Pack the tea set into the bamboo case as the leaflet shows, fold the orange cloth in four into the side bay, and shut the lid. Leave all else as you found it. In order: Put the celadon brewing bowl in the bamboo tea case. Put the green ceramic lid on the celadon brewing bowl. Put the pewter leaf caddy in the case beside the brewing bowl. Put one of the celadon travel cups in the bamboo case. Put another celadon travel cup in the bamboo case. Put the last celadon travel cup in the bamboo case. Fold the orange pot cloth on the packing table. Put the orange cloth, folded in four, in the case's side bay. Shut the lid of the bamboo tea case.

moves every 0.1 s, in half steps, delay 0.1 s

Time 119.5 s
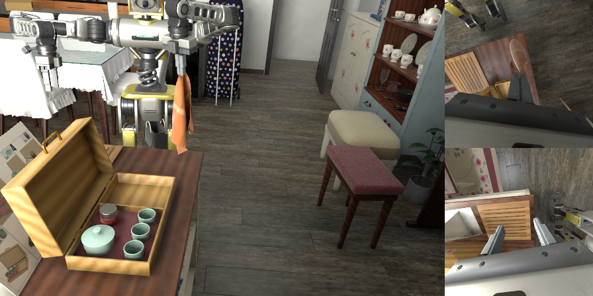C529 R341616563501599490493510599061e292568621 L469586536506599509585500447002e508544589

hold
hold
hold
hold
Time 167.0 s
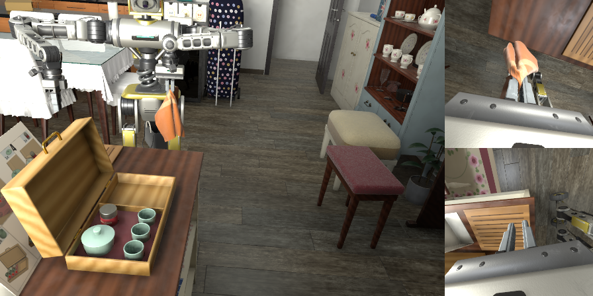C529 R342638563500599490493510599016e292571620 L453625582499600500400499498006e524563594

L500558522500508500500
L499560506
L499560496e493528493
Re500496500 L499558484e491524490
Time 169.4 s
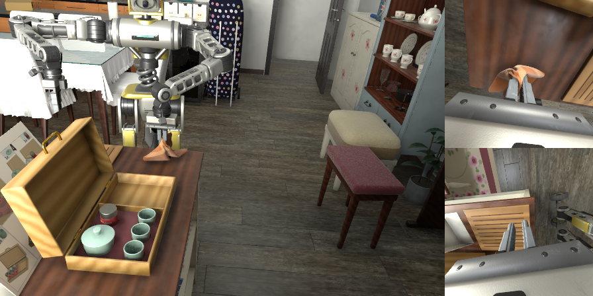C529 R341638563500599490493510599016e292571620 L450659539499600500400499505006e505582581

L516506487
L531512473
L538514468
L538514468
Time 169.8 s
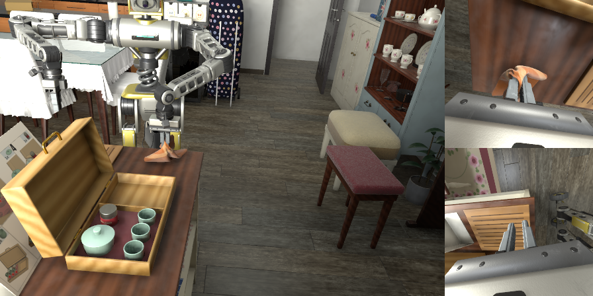C529 R341638563500599490493510599016e292571620 L455661535499600500400499505006e505583581

L538516468
L536518468
L529522473
L522524479
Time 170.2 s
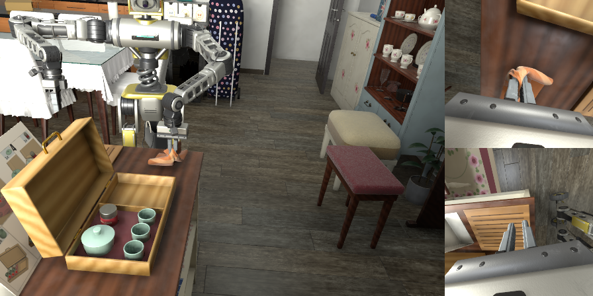C529 R341638563500599490493510599016e292571620 L463665528499600500400499505006e505586582

L516528487
L512528490
L507520493
hold
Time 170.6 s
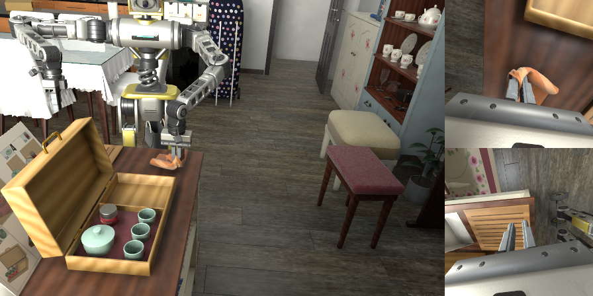C529 R341638563500599490493510599016e292571620 L466670525499600500400499505006e503589581

hold
hold
L500498500500500500524
hold
hold
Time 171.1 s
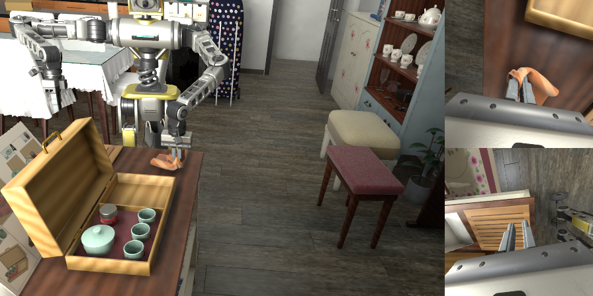C529 R341638563500599490493510599016e292571620 L466671525499600500400499505014e503589581

hold
L500484502
L500454502
L500428500500498498500
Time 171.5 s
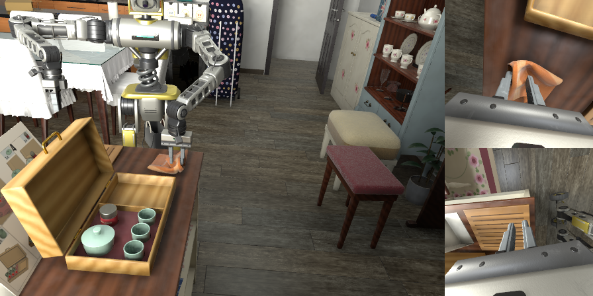C529 R341638563500599490493510599016e292571620 L466669525499600500400499505030e503589582

L500416502500496498500e518448501
L494426511500482500505
L486446524500456500500
L478470533500436500508
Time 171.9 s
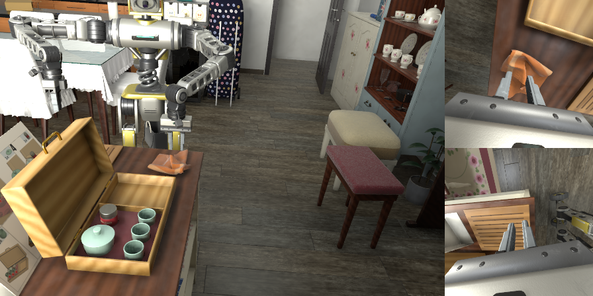C529 R341638563500599490493510599016e292571620 L465653526500600500400500499032e507579582

L476490536500428500500
L476500536500426500504
L476504534502424500500
L476506534502424500505
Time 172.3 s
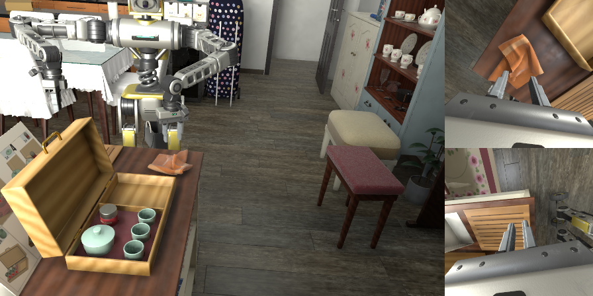C529 R341638563500599490493510599016e292571620 L460650535500600499416500445044e510577583

L474512536500424500500
L475518538500424500500
L475522538500426500500
L475528538500426500500e498508500
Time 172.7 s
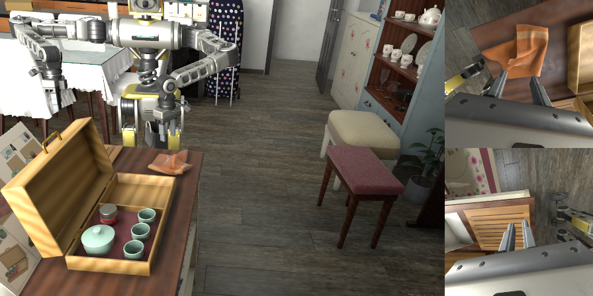C529 R341638563500599490493510599016e292571620 L455652541501600500452500412049e510578583

L473534538500424500500e492510497
L473538538500424500500
L473542538500424500500
L476544536500426500500
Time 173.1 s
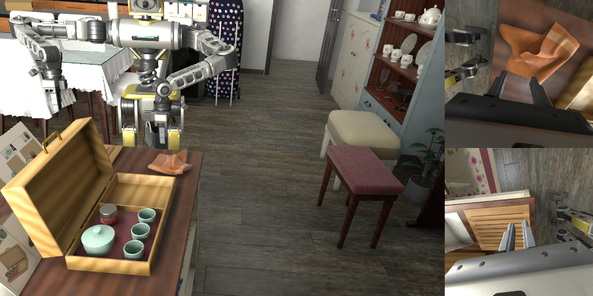C529 R341638563500599490493510599016e292571620 L449660551501600500513500401049e508582583

L476544536500430502500
L481532527500446502500
L492514513500472500500
hold
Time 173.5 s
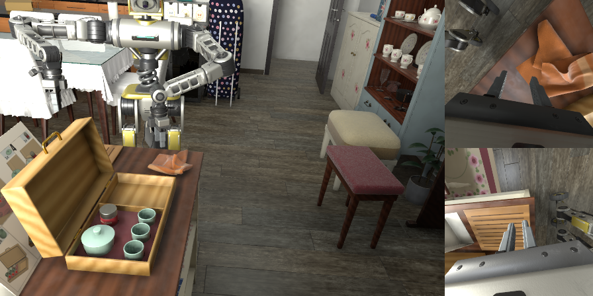C529 R341638563500599490493510599016e292571620 L445668557500600500552500415049e507587583

L500500500
hold
L500512500
L500534498
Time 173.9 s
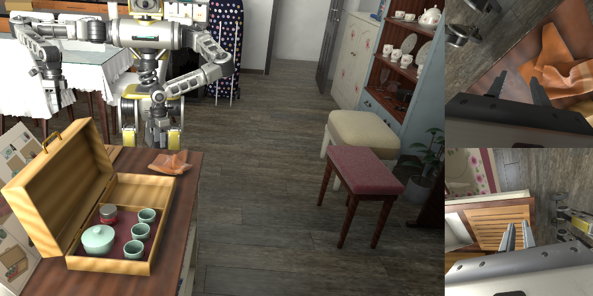C529 R341638563500599490493510599016e292571620 L444669557500600500555500416049e506588583

L499548496
L499548496
L500540498
L500530498
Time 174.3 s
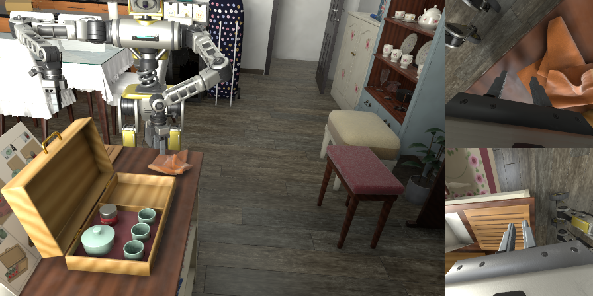C529 R341638563500599490493510599016e292571620 L444678557500600500555500416049e504593583

L501518508
L500508522500504500500
L501506533
L501504539500504500500
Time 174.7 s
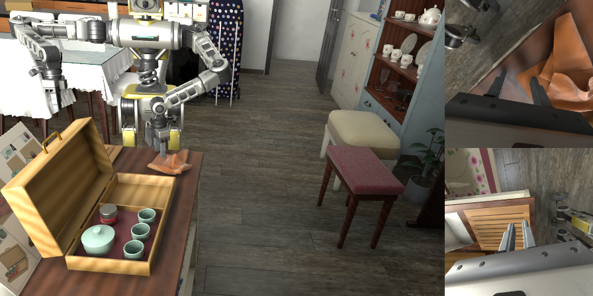C529 R341638563500599490493510599016e292571620 L444680559500600500553499415049e504594583

L503506541500506500500
L504506537498506498500
L502508533491504492500
L504512527480504486500
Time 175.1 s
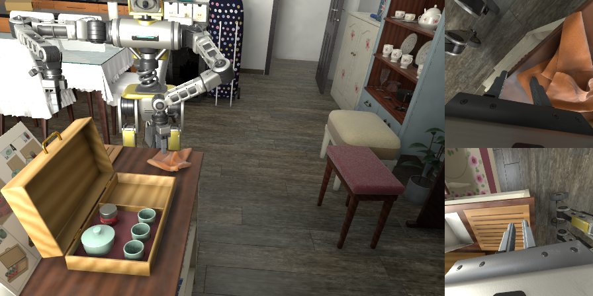C529 R341638563500599490493510599016e292571620 L444680566501600496550496414048e506594584

L504516527473506481503
L505522529471506479500e467514490
L507530530473506479500
L504520511469506482500
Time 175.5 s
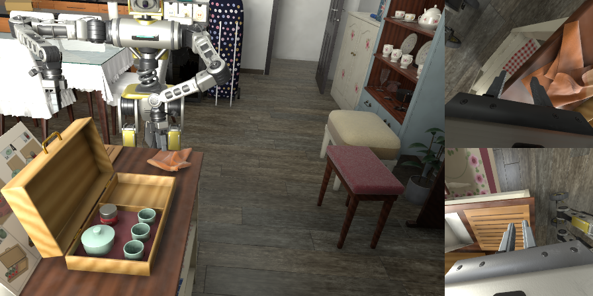C529 R341638563500599490493510599016e292571620 L445682570513596475546472416051e502595583

L503512509469504482500
L503512509469504482500
L503512507470504483500
L503512505470502485500
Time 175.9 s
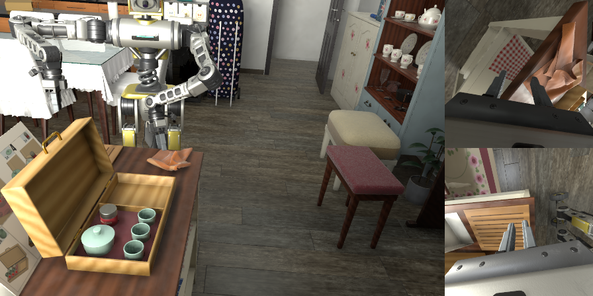C529 R341638563500599490493510599016e292571620 L445684571525583450536444426051e492602582

L503510505476502488500
hold
L502504502
L502504502502500500500
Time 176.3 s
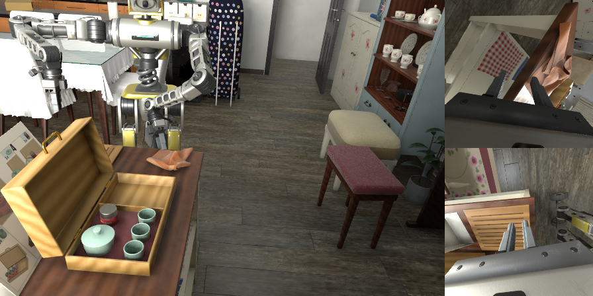C529 R341638563500599490493510599016e292571620 L445684571529575440532433433051e487606583

hold
hold
L501494496504500501518
L502488490502502500531
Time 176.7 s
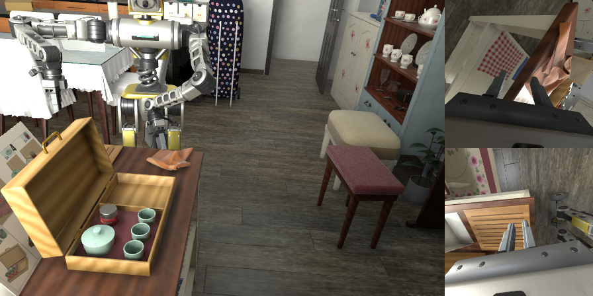C529 R341638563500599490493510599016e292571620 L445684571529574440532433433051e487606583

L503496482
L503512480502502500500
L503520484
L501522496
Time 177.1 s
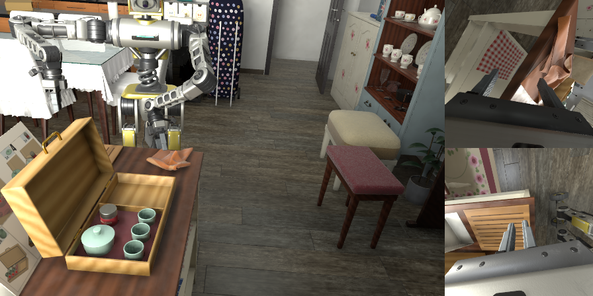C529 R341638563500599490493510599016e292571620 L446685567528575440531434432082e488604582

L498516510
L497506520
L498504526
L498504526
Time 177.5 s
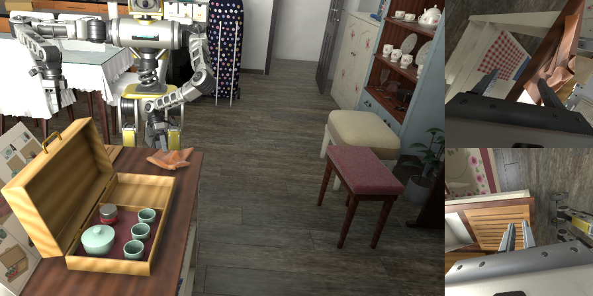C529 R341638563500599490493510599016e292571620 L446687569528575440531434432083e487606583

L498504526
L498504524
L499504516
hold
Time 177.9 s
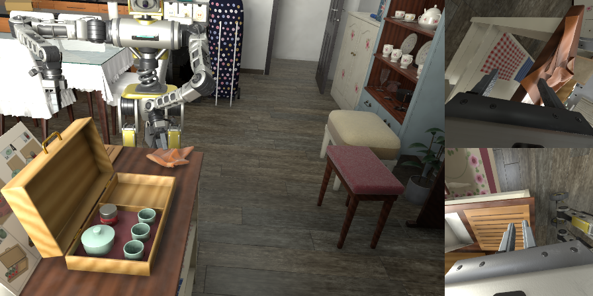C529 R341638563500599490493510599016e292571620 L445687574528575439531433432083e487608584

L499504504502500500500
hold
L499502504
L502496502
L504488499502500500488
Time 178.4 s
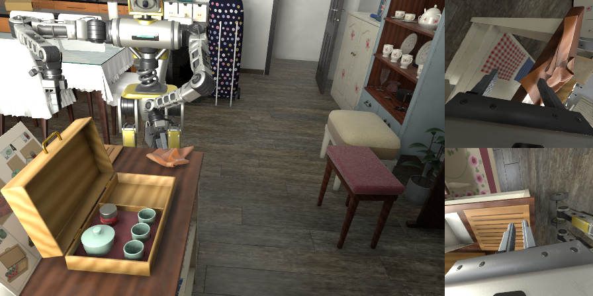C529 R341638563500599490493510599016e292571620 L445687575528575440531434432082e487608584

L506482489
L507484483502500500480
L510484477
L510486479500500500483
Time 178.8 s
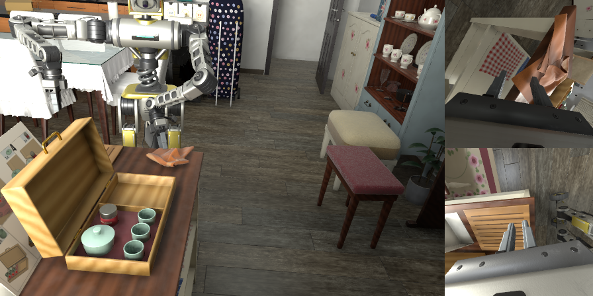C529 R341638563500599490493510599016e292571620 L447683571528575440531434432051e489605582

L506490489
L503490496500500500490e501488494
L500488502500500500489
L498486502500500500490
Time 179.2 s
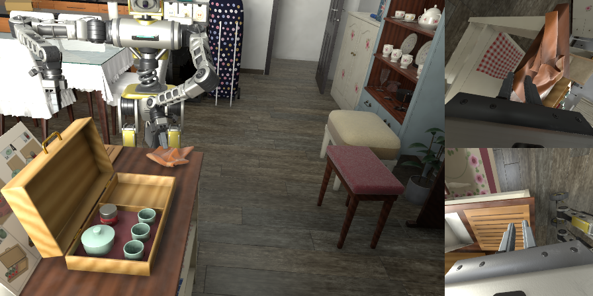C529 R341638563500599490493510599016e292571620 L448681570528575440531434432022e490602582

L500486500500500500490
L503490496500500500497
hold
hold
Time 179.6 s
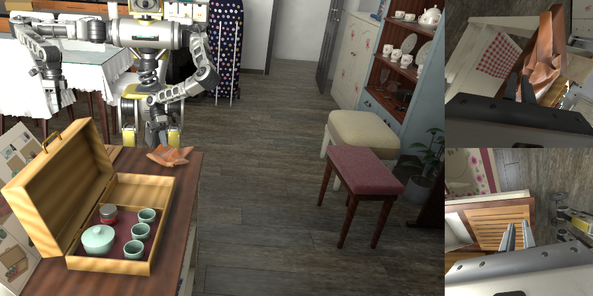C529 R341638563500599490493510599016e292571620 L448679569528575440531434432011e491601581

L500500500500500500495
L500500500500500500495
hold
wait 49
L502472502513500506500
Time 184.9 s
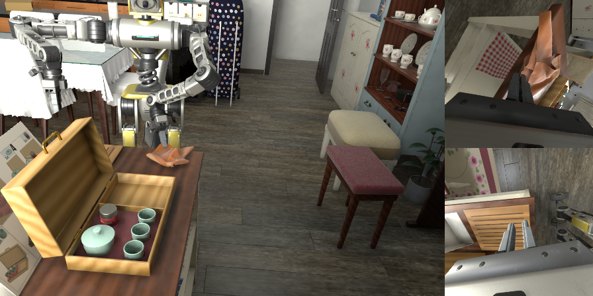C529 R341638563500599490493510599016e292571620 L448679569528575440531434432003e491601581

L503442505524500512500
L504426503530500513500
L504422503530498513500
L504416501528498513500
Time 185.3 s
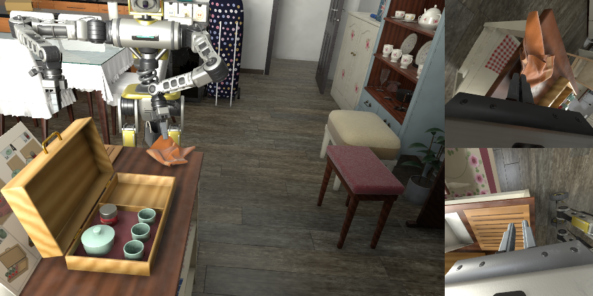C529 R342638563500599490493510599016e292571620 L449667570521586454536450421003e499591580

L506414501528500513500
L506414499528500513500e548432518
L506414499526498513500
L507414495525498510500
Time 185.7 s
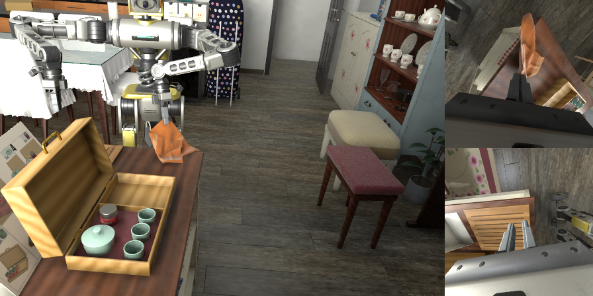C529 R341638563500599490493510599016e292571620 L450648570512595473540470413003e511577584

L510414490523498508500
L511416484521496508500
L512418478517496505500
L515420472514498502500
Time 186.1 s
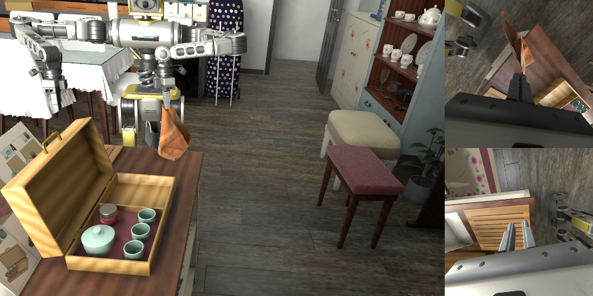C529 R341638563500599490493510599016e292571620 L452629567506599489544487411003e518567588

L516420466512498502500
L517422462510496500500
L517422460508496499500
L517422460508498499500
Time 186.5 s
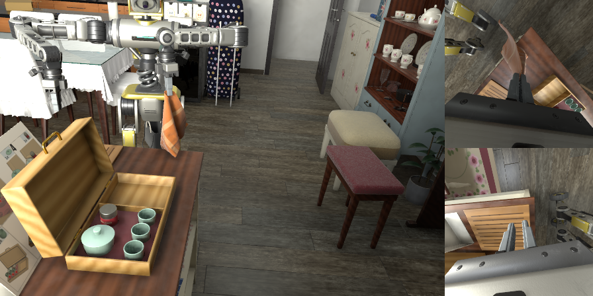C529 R341638563500599490493510599016e292571620 L455612560505600497545495411003e519560590

L517426460506498499500e484464497
L517438462506496499500
L516450466505496497500
L513460470
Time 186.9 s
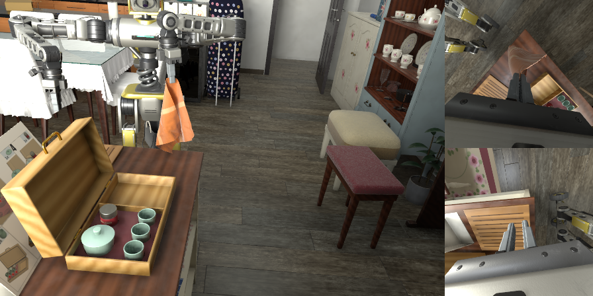C529 R341638563500599490493510599016e292570620 L459597552505600503547500412003e516554590

L513466472502498498500e484474499
L515470472502498498500e483468503
L516470468501498496500e482472501
L513470470501498496500e480474499
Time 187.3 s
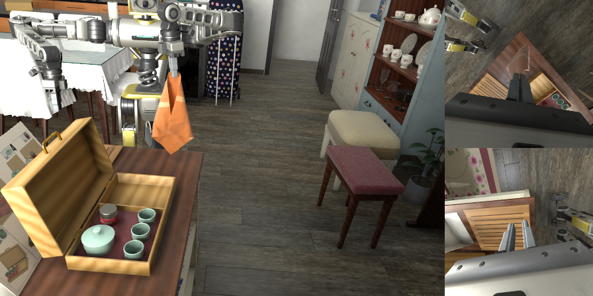C529 R341638563500599490493510599016e292571620 L462590546507600505549501413003e512548589

L513472472e480472501
L509484483500498498500
hold
hold
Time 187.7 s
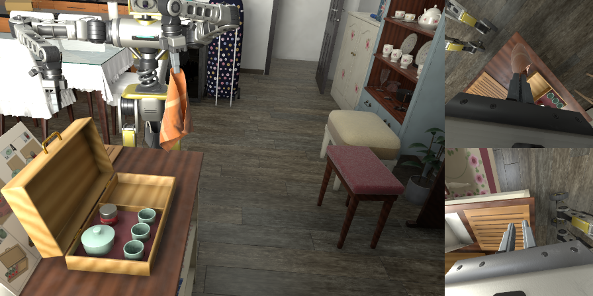C529 R341638563500599490493510599016e292571620 L464585541509599505550500413003e508544589

L500500500
hold
hold
hold
